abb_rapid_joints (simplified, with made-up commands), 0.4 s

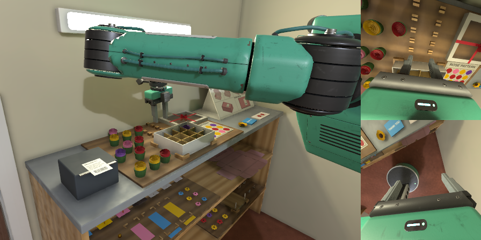R joints 144 80 -126 125 -73 99 -137, 412 -406 1072, 0 0 -100, 0 -100 0, 110. L joints 93 40 -102 88 -85 75 -118, 654 210 891, 1 -9 -100, 24 -97 10, 44. Torso joints 592. Base. Camera -106 654 1195, 77 -55 -33, -57 -82 4
T_ROB_R: MoveAbsJ [144.3,79.8,-126.2,124.5,-73.0,99.5,-136.8], v10, fine, tool0;
T_ROB_R: g_MoveTo 110.0;
T_ROB_L: MoveAbsJ [92.7,39.6,-101.6,88.4,-84.7,75.5,-118.5], v10, fine, tool0;
T_ROB_L: g_MoveTo 44.2;
Set_torso [591.6];
Set_base [0.0,0.0,0.0];

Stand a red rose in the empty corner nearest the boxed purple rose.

T_ROB_R: MoveAbsJ [144.5,79.8,-126.1,124.4,-72.8,99.7,-136.8], v10, fine, tool0;
T_ROB_L: MoveAbsJ [92.3,39.7,-102.2,77.6,-85.3,79.2,-129.0], v300, fine, tool0;
